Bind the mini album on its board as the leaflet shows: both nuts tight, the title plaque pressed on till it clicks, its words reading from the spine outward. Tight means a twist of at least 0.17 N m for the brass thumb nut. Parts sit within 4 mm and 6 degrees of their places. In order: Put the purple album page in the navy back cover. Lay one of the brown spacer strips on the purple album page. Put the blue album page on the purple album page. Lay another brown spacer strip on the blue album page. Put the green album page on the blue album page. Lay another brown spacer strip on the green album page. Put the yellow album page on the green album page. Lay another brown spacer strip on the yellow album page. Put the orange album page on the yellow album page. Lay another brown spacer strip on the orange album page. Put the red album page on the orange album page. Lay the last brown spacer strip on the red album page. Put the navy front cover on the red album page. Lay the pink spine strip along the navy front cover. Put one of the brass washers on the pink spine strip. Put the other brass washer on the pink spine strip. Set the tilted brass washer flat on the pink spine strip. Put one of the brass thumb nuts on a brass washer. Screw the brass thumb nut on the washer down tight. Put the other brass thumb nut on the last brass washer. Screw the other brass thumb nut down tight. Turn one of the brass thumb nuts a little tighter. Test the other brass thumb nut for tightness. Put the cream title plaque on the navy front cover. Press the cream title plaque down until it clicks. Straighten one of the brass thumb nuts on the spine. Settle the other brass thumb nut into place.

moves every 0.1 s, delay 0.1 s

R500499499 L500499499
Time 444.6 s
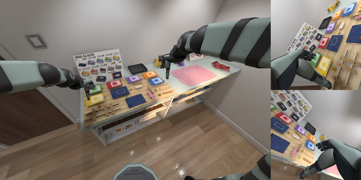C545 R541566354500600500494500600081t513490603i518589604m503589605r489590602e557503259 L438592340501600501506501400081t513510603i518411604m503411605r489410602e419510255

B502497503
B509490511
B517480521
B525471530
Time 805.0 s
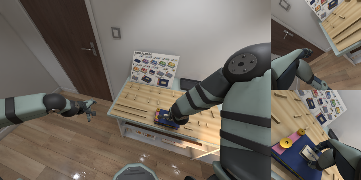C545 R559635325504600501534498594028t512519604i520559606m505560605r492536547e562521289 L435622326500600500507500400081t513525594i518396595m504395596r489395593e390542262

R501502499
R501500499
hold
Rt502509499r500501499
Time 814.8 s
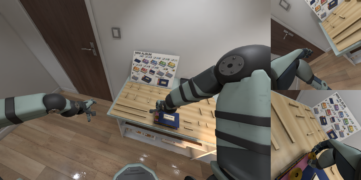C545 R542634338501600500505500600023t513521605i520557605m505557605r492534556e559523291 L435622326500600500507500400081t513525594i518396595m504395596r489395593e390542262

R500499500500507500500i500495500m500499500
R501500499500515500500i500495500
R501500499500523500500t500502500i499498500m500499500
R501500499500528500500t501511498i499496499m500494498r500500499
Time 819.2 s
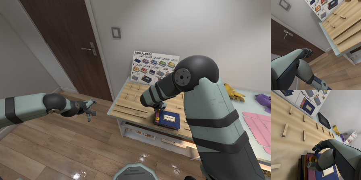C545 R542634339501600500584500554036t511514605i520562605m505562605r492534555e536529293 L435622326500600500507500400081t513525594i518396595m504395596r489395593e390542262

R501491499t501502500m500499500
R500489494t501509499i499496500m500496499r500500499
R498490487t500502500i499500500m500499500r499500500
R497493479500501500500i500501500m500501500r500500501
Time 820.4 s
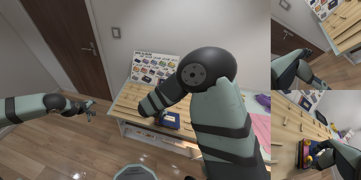C545 R539630323500600500585500553032t513517605i520562605m505562605r492534556e535522286 L435622326500600500507500400081t513525594i518396595m504395596r489395593e390542262

hold
R501500498
hold
hold
R500500499500497500500
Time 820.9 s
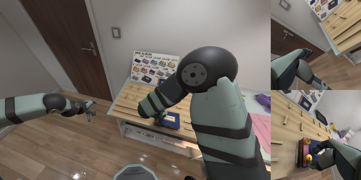C545 R539630322500600500585500553032t513517605i520562605m505562605r492534556e534522286 L435622326500600500507500400081t513525594i518396595m504395596r489395593e390542262

R500500499500492500500
R501501498500484500500
R502502498500477501500
R501502498500472501500
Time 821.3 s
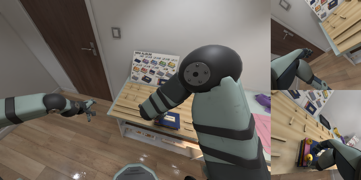C545 R538630322501600499574500567032t513517605i520562605m505562605r492534556e535521286 L435622326500600500507500400081t513525594i518396595m504395596r489395593e390542262

R501502498501468500500
R501502498501468500500
R501502498500470501500
R500502499500476501500
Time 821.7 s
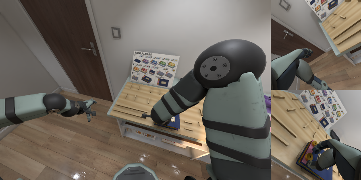C545 R538631322501600500536500593032t513517605i520562605m505562605r492534556e542519286 L435622326500600500507500400081t513525594i518396595m504395596r489395593e390542263

R501502499500482500500
R501502498500489500500
R500502498500494500500
R500503499
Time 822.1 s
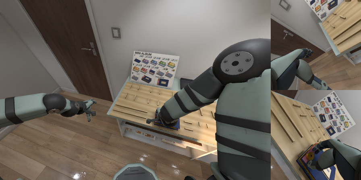C545 R538632321500600500513500599032t513517605i520562605m505562605r492534556e553519287 L434622326500600500507500400081t513525594i518396595m504395596r489395593e389542262

R501504499
R501503499
R501502499
hold
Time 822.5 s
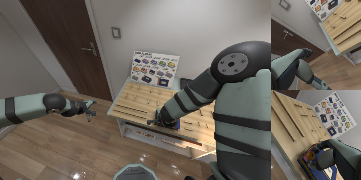C545 R538634321501600500511500599032t513517605i520562605m505562605r492534556e554521289 L435622326500600500507500400081t513525594i518396595m504395596r489395593e390542262

hold
R500500499
hold
hold
hold
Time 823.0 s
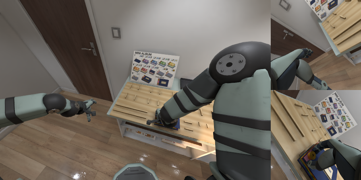C545 R538634321501600500511500599032t513517605i520562605m505562605r492534556e553521289 L435622326500600500507500400081t513525594i518396595m504395596r489395593e390542262

R499500500t500504500i500497500m500497500
R498500501t500506500i500495500m500495500
R499500500m500495500
R500500499t500505500i500495500m500495500
Rt500505500i500495500m500495500
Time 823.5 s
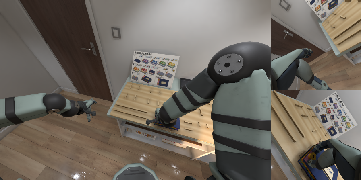C545 R537634322501600500511500599024t513521605i520558605m505558605r492534556e553521289 L435622326500600500507500400081t513525594i518396595m504395596r489395593e390542262

R501500499500501500500t500499500i500495500m500495500
R501500499500507500500t500501500i500499500m500499500
R501500499500515500500t501511497i499496499m500496498r500500499
R500500499500523500500t502522493i499493498m500493497r500500497e471504499
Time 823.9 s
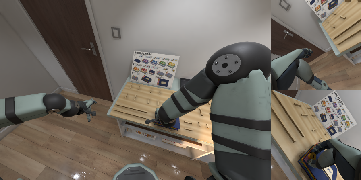C545 R537634322501600500516500599020t512521605i520554606m505554606r492534556e550521289 L434622326500600500507500400081t513525594i518396595m504395596r489395593e389542262

R500500500500527500500t503528489i498489496m499489495
R501500500500529500500t504525490i498488496
R502499499501528500500t507525490i498487495m499486494r500500498
R502499498501518500500t509524491r500500498
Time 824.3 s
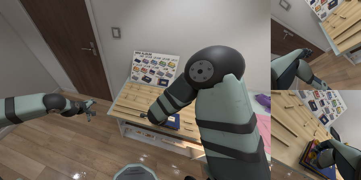C545 R537635322500600499552500585016t508526604i520554605m505555605r492534553e538523288 L435622326500600500507500400081t513525594i518396595m504395596r489395593e390542262

Rt511524491r500500498
hold
Rt513524490i497489496r500500498
R501499499499501500500
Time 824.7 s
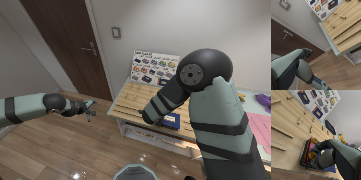C545 R538635322500600500565500576015t506526604i521552605m506555605r492534551e535523288 L435622326500600500507500400081t513525594i518396595m504395596r489395593e390542262

R501499499499508500500t514525490r500500498
R501499499500515500500
R501499499500515500500
R501499499500512500500t514525490i497488496r500501499
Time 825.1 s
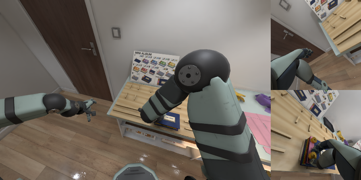C545 R537635322500600500573500569015t508526604i521553605m506555605r492534549e534524288 L435621326500600500507500400081t513525594i518396595m504395596r489395593e390542262

R501499499500507500500
hold
hold
R501499499500500500500t510519493i497490496m499489495r500501499
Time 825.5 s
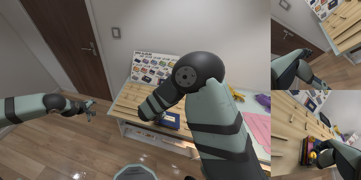C545 R537634322500600500580500560016t510526604i521553605m506555605r492535548e533525288 L435621326500600500507500400081t513525594i518396595m504395596r489395593e390542262

R501499499500499500500t504507499i499496499m500496499r500500499
R501499499500498500500t500499500i500501500m500501500r500499500
R501499499500498500500r500499501
R501499498500500500500i500501500m500501500r500500501
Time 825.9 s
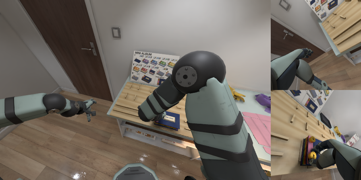C545 R538634322501600499578500562018t509524604i521554605m506555606r492535547e533525288 L435622326500600500507500400081t513525594i518396595m504395596r489395593e390542262

R501499499500502500500t501500500i500501500m500501500
R501499499t501497500i500503500m500503500
R501499499t502492500i499507500m500506500r500500502
Rt503491500r500499504
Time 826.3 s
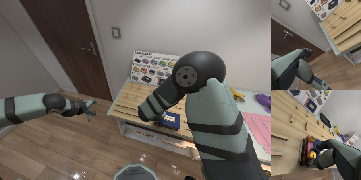C545 R538634322501600499579500561023t510522604i521557606m506558606r492535548e533525288 L435622326500600500507500400081t513525594i518396595m504395596r489395593e390542262

Rt502495500i499504500r500499505
Rr500499505
R501499499
R501494499t501497500i500504500m500504499r500500502
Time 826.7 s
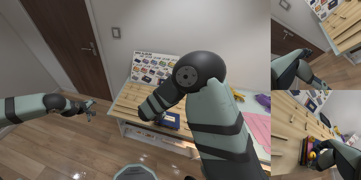C545 R538634322501600499579500561034t512516604i520562606m506563606r492533554e533525288 L435622326500600500507500400081t513525594i518396595m504395596r489395593e390542262

R503489499t501493500i500507500m500507499
R513487498501497501500t501490500i500510500m500510500
R524487497500494501500t500489500i500511500m500511500
R537490496500491500500t500488500i500511500m500511500
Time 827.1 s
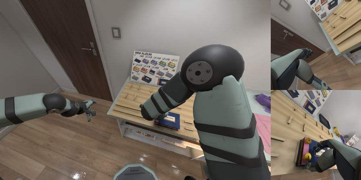C545 R540630322500600500578500563046t513510604i520569606m506569605r492534555e537521286 L435622326500600500507500400081t513525594i518396595m504395596r489395593e390542262

R546493495500489500500t500491500i500508500m500508500
R550493494500488500500
R551493494501487500500
R551493494501487500500e571497483
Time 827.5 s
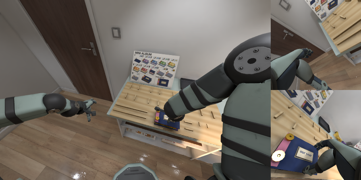C545 R561626320500600500565500576069t513498604i520580606m506580605r492534555e554516283 L435622326500600500507500400081t513525594i518396595m504395596r489395593e390542262

R551493494500488500500e579502471
R551494493500488500500
R550494493500487500500
R540496494500489499500e549512454
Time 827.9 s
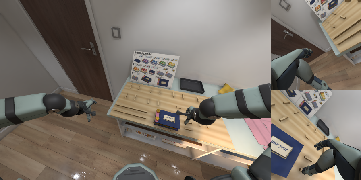C545 R583624317500600500550500587069t513498604i520580606m506580605r492534555e588516270 L434622326500600500507500400081t513525594i518396595m504395596r489395593e389542262

R531498495499491499500e502492478
R527496497499493499500e477480493
R528494498500493499500e479484497
R531495496501492500500e490492498
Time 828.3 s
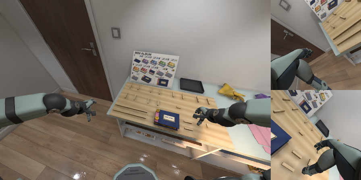C545 R596623316500600499539501592069t513498604i520580606m506580605r492534555e595515257 L434621326500600500507500400081t513525594i518396595m504395596r489395593e389542263

R532495495501492501500e498497498
R524496496501494500500e501500498
R513498497500496500500e501501499
hold
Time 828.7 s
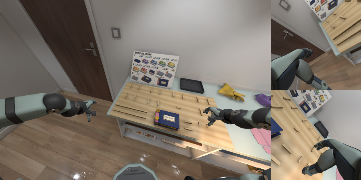C545 R609621315500600500529500596069t513498604i520580606m506580605r492534555e592513256 L434621326500600500507500400081t513525594i518396595m504395596r489395593e389542263

hold
hold
hold
hold
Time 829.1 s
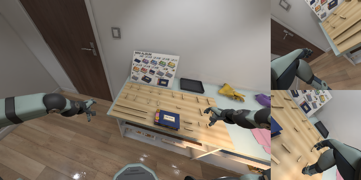C545 R609621315500600500528500596069t513498604i520580606m506580605r492534555e593513256 L434621326500600500507500400081t513525594i518396595m504395596r489395593e389542263

hold
R500499499
hold
hold
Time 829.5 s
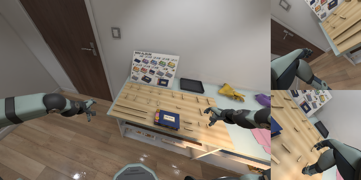C545 R609621315500600500528500596069t513498604i520580606m506580605r492534555e593513256 L434621326500600500507500400081t513525594i518396595m504395596r489395593e389542263

hold
hold
hold
hold
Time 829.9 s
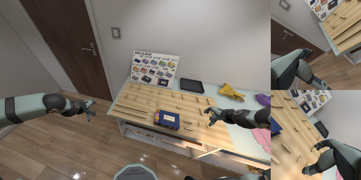C545 R609621315500600500528500596069t513498604i520580606m506580605r492534555e593513255 L434621326500600500507500400081t513525594i518396595m504395596r489395593e389542263

done
